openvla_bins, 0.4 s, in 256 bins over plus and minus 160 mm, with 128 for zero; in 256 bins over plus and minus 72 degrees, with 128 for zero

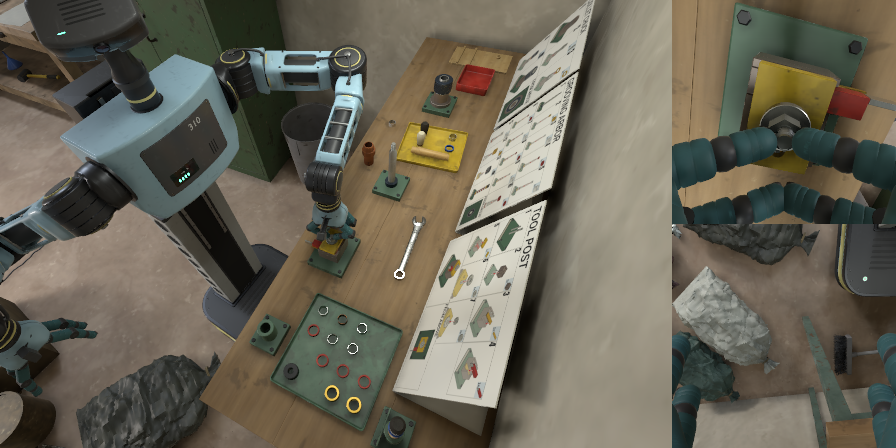R -572 274 752, 9 56 83, 54 -72 43, 112, tips 19 -66 131, 19 66 131, -19 66 131, -19 -66 131. L -6 26 961, 9 56 82, -97 -14 20, 7, tips 19 12 107, 19 -11 108, -19 -5 108, -19 5 108. Base. Camera 1741, -9 -56 -83

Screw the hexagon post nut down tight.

128 128 128 128 128 128 255 128 128 128 128 128 128 128 128 128 128 128 128 136 135 123 135 174 196 0 128 127 127 128 128 128 128 128 128 128 127 128 128 128 128
